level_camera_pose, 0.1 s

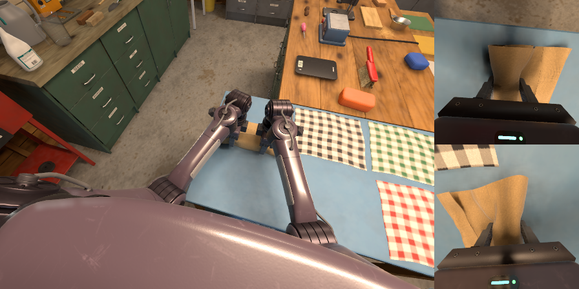R 188 621 370, 0 100 0, -28 0 -96, 57. L 68 621 405, 0 100 0, 28 0 96, 52. Base. Camera 1517, 0 86 52, 100 0 0
R547655343500600500472500404057 L517655351500600500528500596052 B500500500

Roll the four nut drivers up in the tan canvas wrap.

R547655343500600500472500404055 L517655351500600500528500596049
